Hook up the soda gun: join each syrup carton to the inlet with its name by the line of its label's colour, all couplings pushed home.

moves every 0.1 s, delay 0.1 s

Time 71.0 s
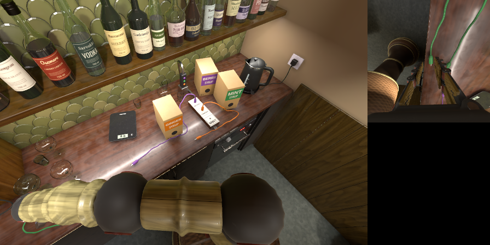C556 R395710280517598514433501575033e474589263

hold
hold
R502502501500500501494
R502506503e496511502
R503513506500501500500
R503519507501502500500
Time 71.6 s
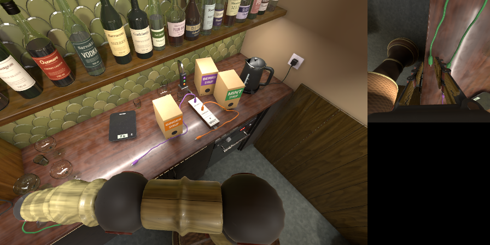C556 R395710281516598514433500575033e474589264

R502521507
R503522505
R503519502
R502515500500500501500
R501509499
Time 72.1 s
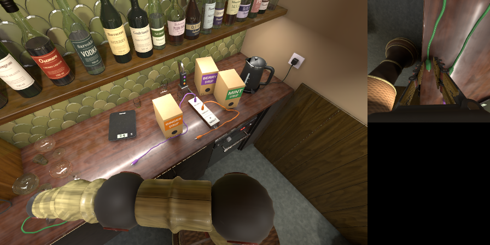C556 R396721283517598514435500576027e472595265

R502506499
R501502499
hold
hold
R502502499500500500473
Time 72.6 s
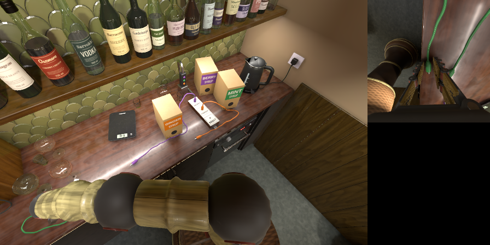C556 R395723283516598515435499576027e470596265

hold
hold
hold
hold
hold
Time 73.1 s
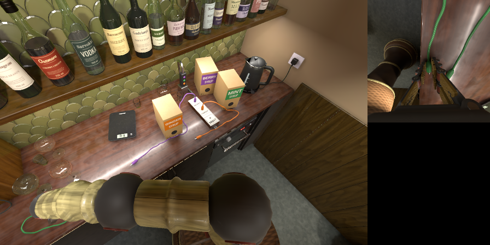C556 R395723283515598515435498576015e471596265

hold
hold
hold
hold
hold
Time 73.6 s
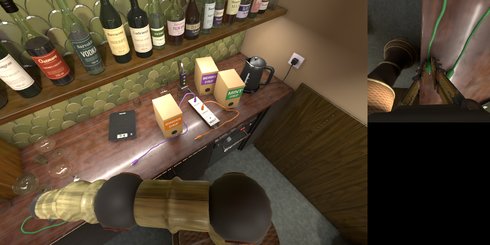C556 R395723283515598515435498576014e471596265

hold
R503496498
R503491498
R502483499499499500500
R502478500498498501500
R503477502496496503500
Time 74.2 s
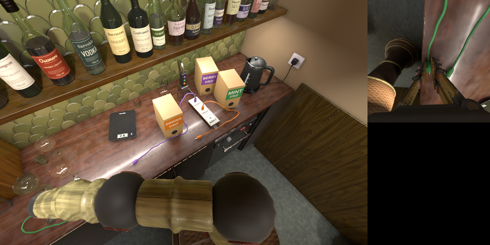C556 R396720283515598514434500575014e472594265

R505476504494493505500
R510473510491490507500
R515468517490488508500
R523465526489487509500e537476517
R529464531489488510500e542478517
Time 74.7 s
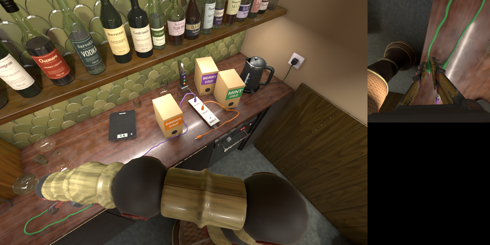C556 R400707288503600503423501564014e483583269

R534466534490490511500
R536468534492493510500
R538472534493495510500
R539474534494497511500
R541476535494500511500
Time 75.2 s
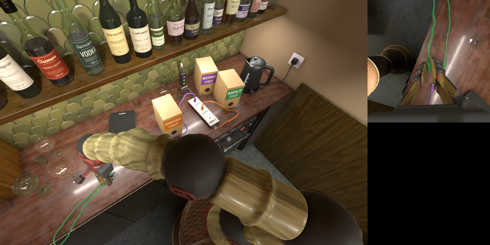C556 R417692305484598486415494553014e506572275

R542477536495502511500
R542480536496504512500
R543482536497507512500
R544483535497510511500
R546484534497511511500
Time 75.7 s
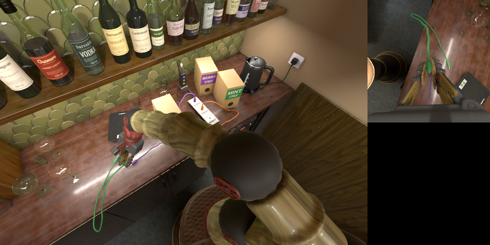C556 R437683323462591481422480560014e526567273

R546487534497513511500
R547490535497515511500
R547491534497516511500
R547492533498516511500
R548494532498517510500
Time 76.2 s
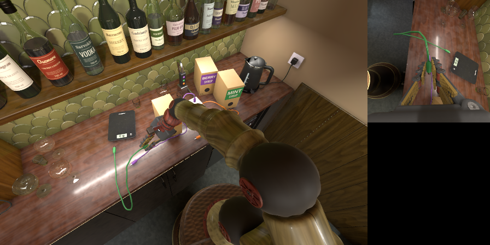C556 R460677340441579488444470577014e537567268

R549495532498517510500
R550496532498517510500
R551497531498517510500
R551498530498517510500
R552500530497517510500
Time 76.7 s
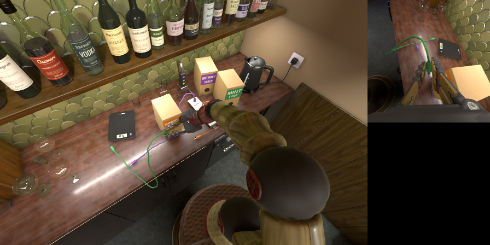C556 R484675356426567505475465590014e541569267

R551501530497517510500
R550502530497517510500
R549503531498518510500
R548504531498518510500
R546506531497517511500
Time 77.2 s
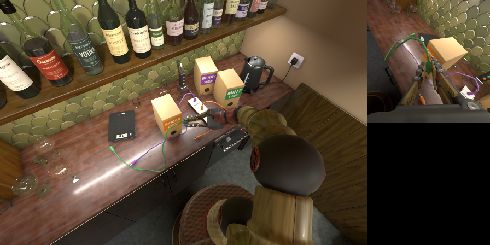C556 R509676371419553526508467594014e545573275

R544509532497517511500
R542513533497517511500
R539515534497518511500
R536518535497518511500
R532522535498518511500
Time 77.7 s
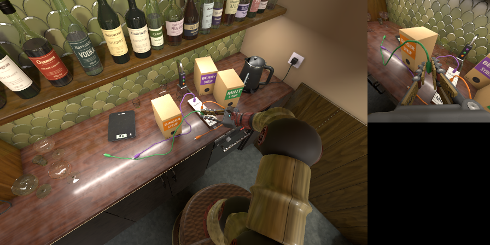C556 R530682387421539547541476588014e554579288

R528526534498517511500
R523529532497517512500
R518530528497517512500
R513530522497516511500
R508527514498514509500
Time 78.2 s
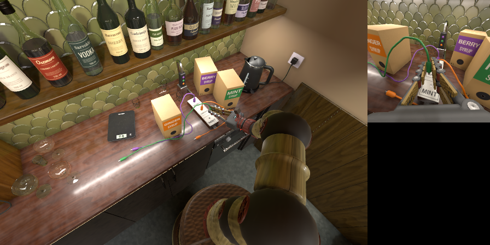C556 R543695403430525567567490573014e563592302

R503522508498512508500
R499515503498508506500
R497509500499505504500
R498503499
hold
